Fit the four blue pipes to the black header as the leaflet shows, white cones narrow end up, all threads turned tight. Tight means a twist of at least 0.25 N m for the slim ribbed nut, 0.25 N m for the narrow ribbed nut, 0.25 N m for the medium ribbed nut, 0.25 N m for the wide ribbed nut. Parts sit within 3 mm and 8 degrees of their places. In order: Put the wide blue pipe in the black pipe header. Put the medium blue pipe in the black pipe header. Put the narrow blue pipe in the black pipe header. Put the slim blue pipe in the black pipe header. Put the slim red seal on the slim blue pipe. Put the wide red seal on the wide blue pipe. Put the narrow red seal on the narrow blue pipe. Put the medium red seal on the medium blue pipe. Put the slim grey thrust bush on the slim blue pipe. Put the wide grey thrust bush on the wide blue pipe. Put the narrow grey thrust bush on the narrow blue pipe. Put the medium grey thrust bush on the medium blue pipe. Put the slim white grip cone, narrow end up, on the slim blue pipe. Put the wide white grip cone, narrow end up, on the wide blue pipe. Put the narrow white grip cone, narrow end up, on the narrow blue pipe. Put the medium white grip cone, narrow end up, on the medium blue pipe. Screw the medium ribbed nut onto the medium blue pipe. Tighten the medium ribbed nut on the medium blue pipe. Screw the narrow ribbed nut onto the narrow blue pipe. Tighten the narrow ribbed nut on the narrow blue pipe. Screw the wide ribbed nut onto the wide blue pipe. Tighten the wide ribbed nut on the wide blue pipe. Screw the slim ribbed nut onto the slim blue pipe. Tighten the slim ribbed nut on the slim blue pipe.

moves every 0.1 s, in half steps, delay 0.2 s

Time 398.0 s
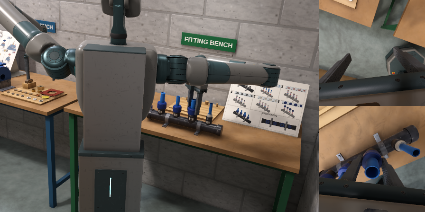C521 R557659642500600500542500409056e629589596 L345642682500600500600500507128e324535609

R502502498502654500500
R502502498502654500500
R502502498502654500500e502496502
R502502498502654500500
R502502498502654500500
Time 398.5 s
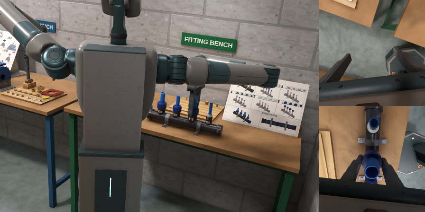C521 R557659642500600500442500419056e629590596 L345642682500600500600500507128e324535609

R502502496502654500500
R502502496500652500500
R502502496500652500500
R502502496500654500500
R502502496500654500500
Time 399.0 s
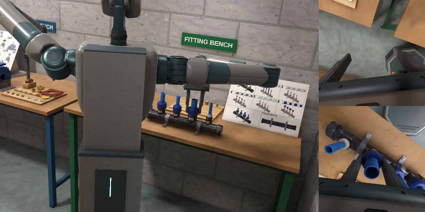C521 R558659642500600500401500510056e629590596 L345642682500600500600500507128e324535609

R502502496500654500500
R502502496500654500500
R500502496500654500500
R500502496500652500500e500498504
R500502498500620500500
